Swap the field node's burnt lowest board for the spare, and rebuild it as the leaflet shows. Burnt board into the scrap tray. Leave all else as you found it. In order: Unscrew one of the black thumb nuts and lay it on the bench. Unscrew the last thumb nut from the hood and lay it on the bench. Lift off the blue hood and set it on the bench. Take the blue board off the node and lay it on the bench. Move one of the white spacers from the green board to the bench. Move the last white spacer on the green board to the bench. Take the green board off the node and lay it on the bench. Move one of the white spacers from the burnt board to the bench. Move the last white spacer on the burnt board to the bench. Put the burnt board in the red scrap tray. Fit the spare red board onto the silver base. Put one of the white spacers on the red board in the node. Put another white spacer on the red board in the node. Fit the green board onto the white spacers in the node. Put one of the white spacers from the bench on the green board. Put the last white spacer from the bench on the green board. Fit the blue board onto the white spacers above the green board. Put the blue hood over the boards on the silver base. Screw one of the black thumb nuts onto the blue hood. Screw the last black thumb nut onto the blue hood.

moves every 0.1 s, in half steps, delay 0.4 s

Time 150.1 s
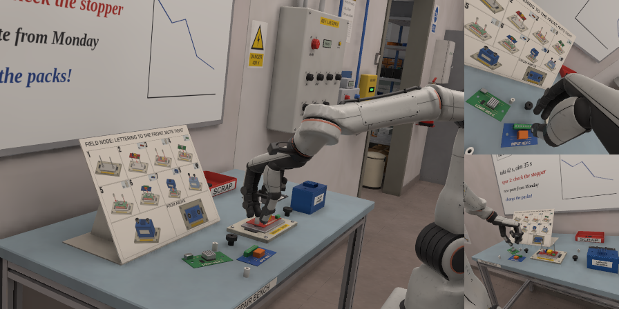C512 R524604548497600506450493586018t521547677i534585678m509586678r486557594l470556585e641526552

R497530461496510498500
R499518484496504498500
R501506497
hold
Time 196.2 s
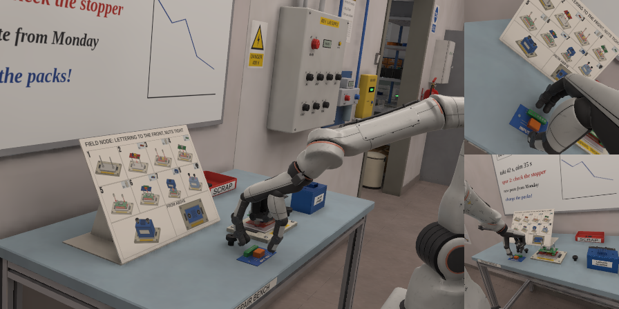C512 R526622553500600500413500550055t521528677i534605678m508605678r486557594l469555584e654527555

hold
Rt501509500i497496500m498496500
Rt499508500i499497500m498497501
Rt500514499i500493499m498493498
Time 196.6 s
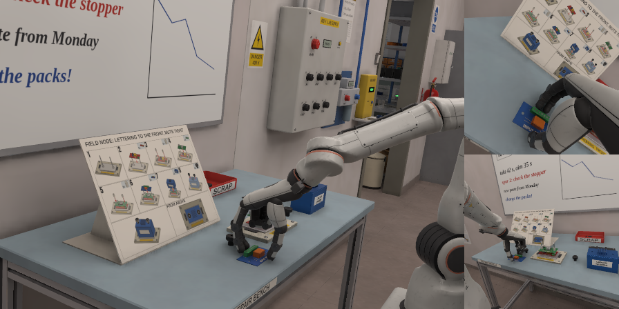C512 R526625553500600500413500550055t521528677i534605678m508605678r486557594l469555584e653527555

Rt501514498i501493499m499493498
Rt502513498i500493499m499493498
Rt502513498i499493499m499493498
Rt500513497i499493498
Rt499513497
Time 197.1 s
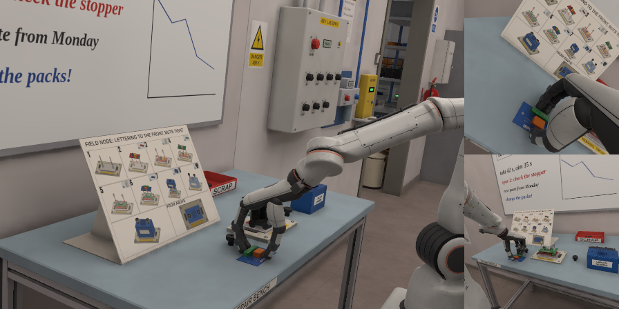C512 R526625553500600500413500550038t521540676i533599678m506599677r486557594l469555584e653527555

Rt499514497
hold
hold
hold
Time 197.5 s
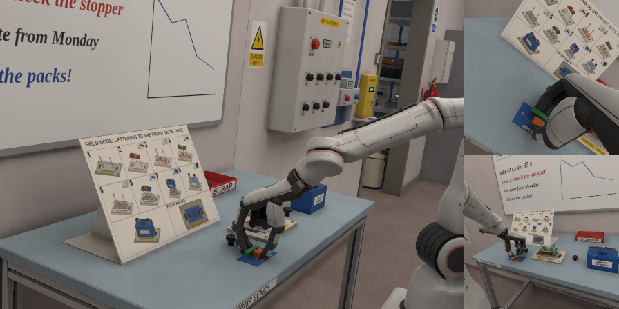C512 R526625553500600500413500550034t522542677i532598678m505597677r486557594l469555584e653527555

R502478513
R505454528
R508434548
R510428564500502500500
R510424571
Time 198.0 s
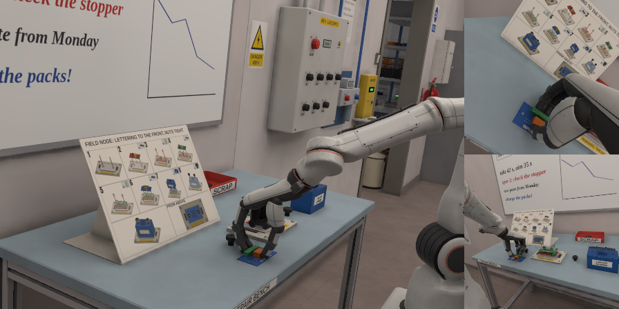C512 R526623554500600500414500550034t521542677i532597678m505597677r486557594l469555584e654527555

R511426573
R511430580
R512438584502502499500
R515454592
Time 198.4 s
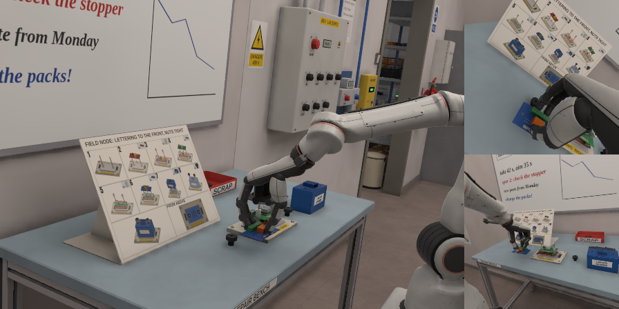C512 R527608566500600499414500551034t521543677i532597677m505597677r486557594l469555584e661528553

R516472598502502499500
R515486599
R514494590503502501500
R510510564
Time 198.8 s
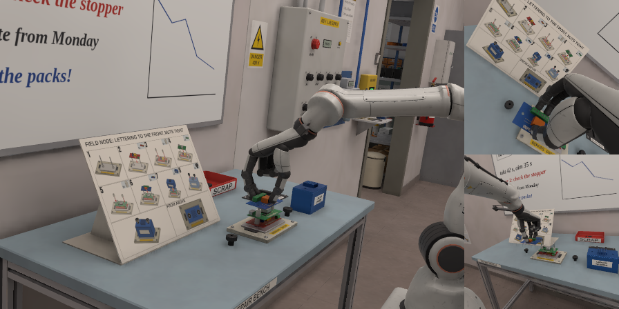C512 R530595584500600499414501551034t521543677i532597677m505597677r486557594l469555584e662528549

R507520539503502501500
R503516515
R502506503
hold
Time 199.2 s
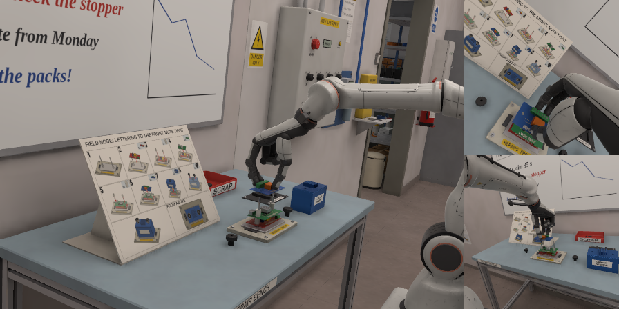C512 R533594603500600499414501552034t521543677i532597677m505597677r486557594l469555584e657527547

hold
hold
hold
R498502501499500496500
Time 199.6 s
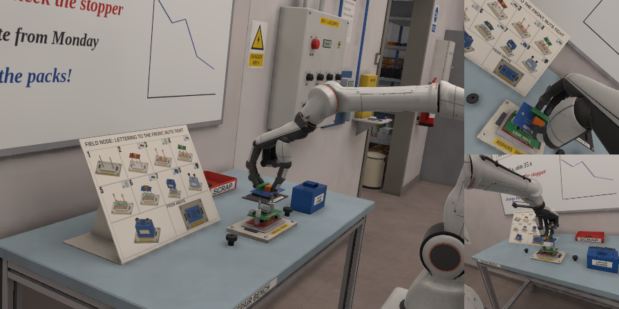C512 R533596605500600500415500552034t521543677i532597677m505597677r486557594l469555584e657527547

R497506502497500492500
R497508502
R500506500
R502506499
R501508502
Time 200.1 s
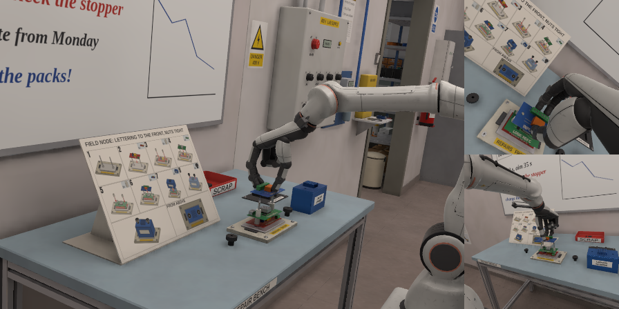C512 R533597605502600500415502552034t521543677i532597677m505597677r486557594l469555584e655527548

R501508502
R503506501
R502502499
hold
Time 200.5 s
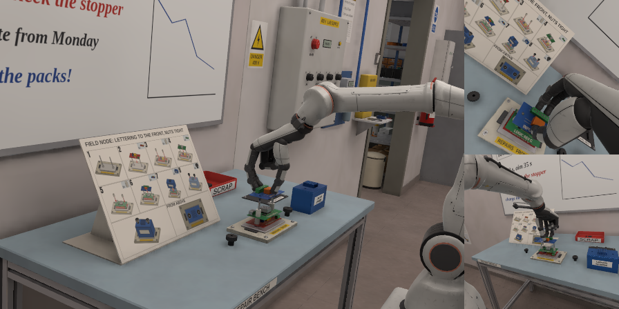C512 R532599605504600499415504552034t521543677i532597677m505597677r486557594l469555584e654527549

hold
R501500502
hold
hold
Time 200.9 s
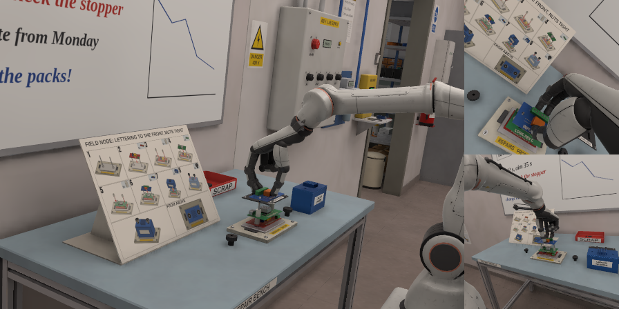C512 R532600605504600499415504552034t521543677i532597677m505597677r486557594l469555584e654527548

R500508500502500499500
R500516500503500501500
R503520501
R503516501
R501510502
R500504500
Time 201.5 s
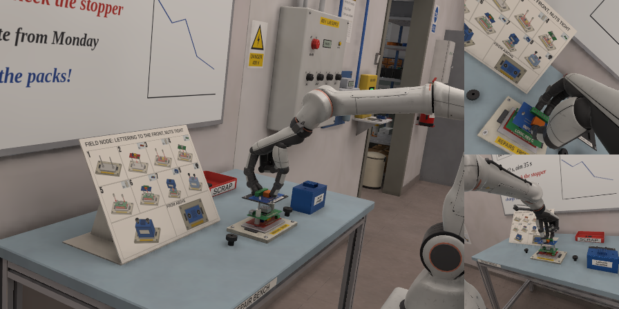C512 R532602605504600500415503552034t521542677i532597677m505597677r486557594l469555584e654527549

hold
hold
R503506501
R503512501
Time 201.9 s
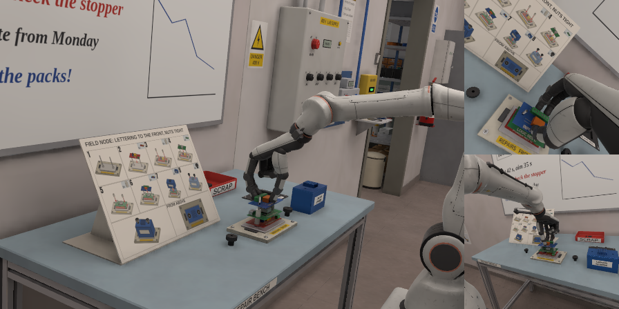C512 R532605605504600500415503552034t521542677i532597677m505597677r486557594l469555584e654527549

R501514502
R500512500
hold
hold
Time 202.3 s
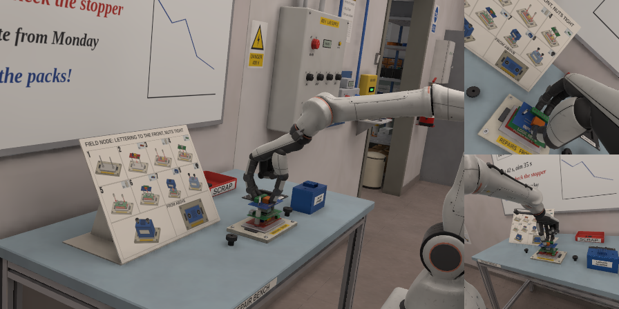C512 R532606605503600500415503552034t521542677i532597677m505597677r486557594l469555584e654527549

hold
Rt500511498i500495499m500495499
Rt500504500i500498500m500498500
Rt500499500i500501500m500501500
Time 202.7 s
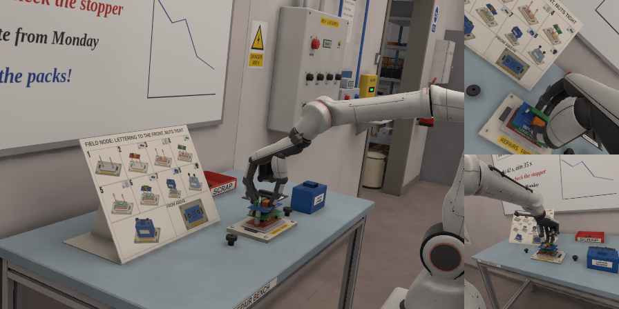C512 R532608605503600500415503552034t521542677i532597677m505597677r486557594l469555584e654527549

Ri500501500m500501500
Rt500498500i500502500m500502500
Rt500498500i500502500m500502500
Rt500493500i500506500m500506500
Rt500485499i500512500m502512500
Rt501482499i501516500m503516500
Rt501481499i501518500m503518500
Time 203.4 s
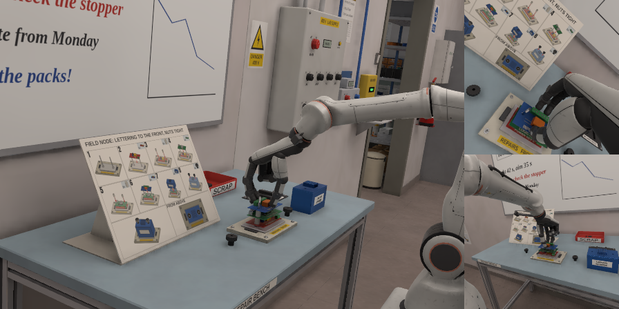C512 R532608605503600500415503552039t521540677i533600678m505600677r486557594l469555584e654527549

Rt500483500i501516500m502516500
Rt500489500i500509500m501509500
Ri500502500m501502500
Ri500497500m501498500
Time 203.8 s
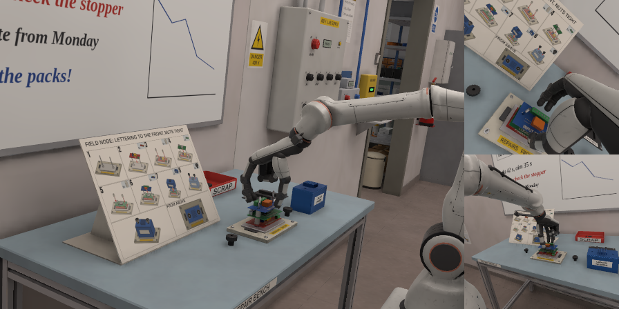C512 R532608605503600500415503552076t521521677i533618678m507618678r486557594l469555584e654527549

R503496501m500497500
R503478501m500498500
R501456502
R503442505
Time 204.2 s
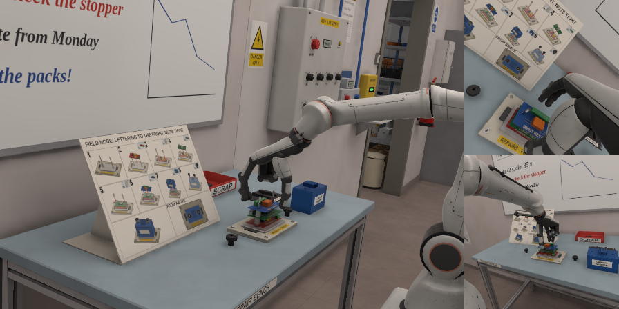C512 R532608605503600500415503552094t521510677i534625678m509625678r486557594l469555584e654527549

R508444512
R518458526
R529474543
R544488560
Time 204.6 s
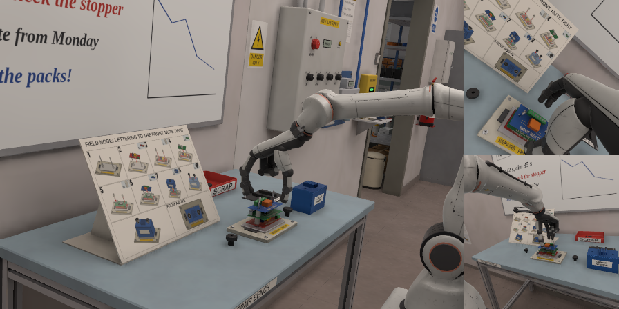C512 R533600605503600500415503552093t521509677i534623678m509624678r486557594l469555584e655527548

R554496575
R558500581501500502500
R558502581
R558502581
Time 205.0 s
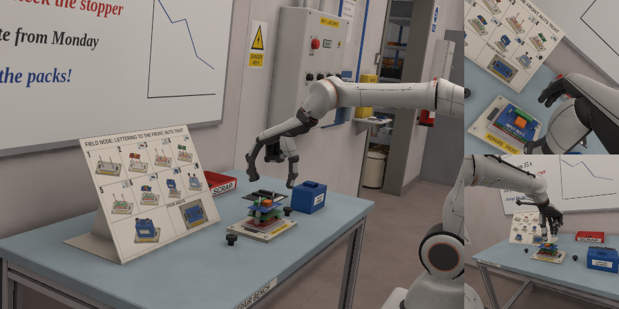C512 R539594614503600500415503552093t521509677i534623678m509624678r486557594l469555584e655527546

R557504582
R557504582500502500500
R557504580
R557504580503500501500
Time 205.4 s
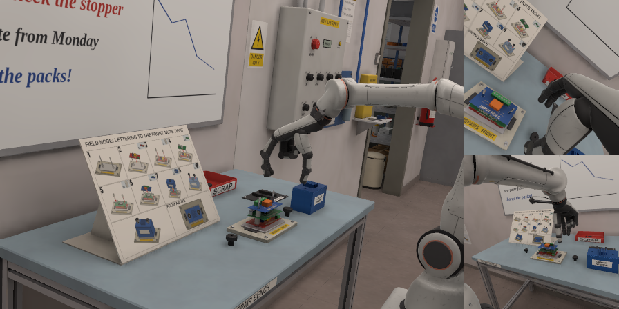C512 R551594632502600500414502552093t521509677i534623678m509624678r486557594l469555584e652527545

R557504580503500501500
R556506578
R550506570
R537516550
